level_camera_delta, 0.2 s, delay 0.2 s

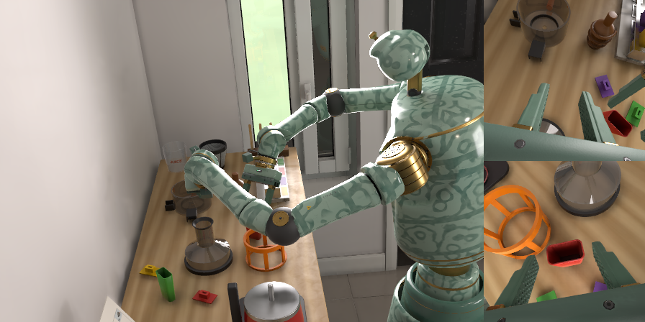R -61 933 1502, -34 77 -53, -85 -1 53, 68. L -190 865 1490, -4 76 65, 100 1 6, 38. Base. Camera 1040, -5 46 89, 99 10 0

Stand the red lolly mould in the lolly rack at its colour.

R492527487500500500500 L500500500 B500500500
